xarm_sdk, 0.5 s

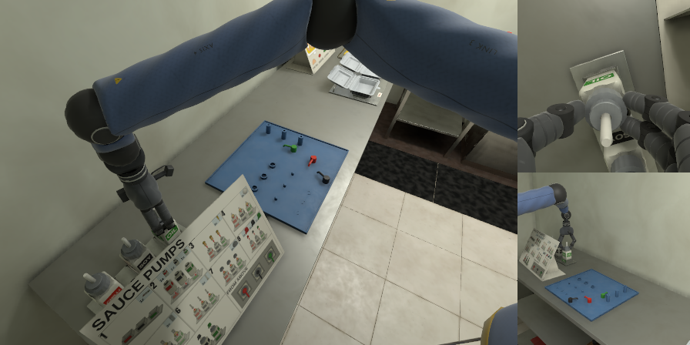R 907 -9 136, 0 -1 -100, -93 36 0, 38, tips 0 -31 176, 15 30 178, -15 30 178. Base. Camera 479 161 729, 35 -58 -74, -85 -52 1
arm.set_servo_cartesian([907.5, -9.4, 136.4, -179.9, -0.4, -110.9])
arm.set_gripper_position(213)
arm.move_thumb(0.0, -30.7, 176.3)
arm.move_index(15.2, 30.2, 178.0)
arm.move_middle(-15.2, 29.7, 178.0)
base.move(0.0, 0.0, 0.0)

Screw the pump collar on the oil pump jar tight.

arm.set_servo_cartesian([906.0, -12.0, 137.6, -179.7, -0.1, -169.6])
arm.set_gripper_position(131)
arm.move_thumb(0.0, -20.7, 173.3)
arm.move_index(15.2, 21.6, 176.0)
arm.move_middle(-15.2, 20.6, 175.8)
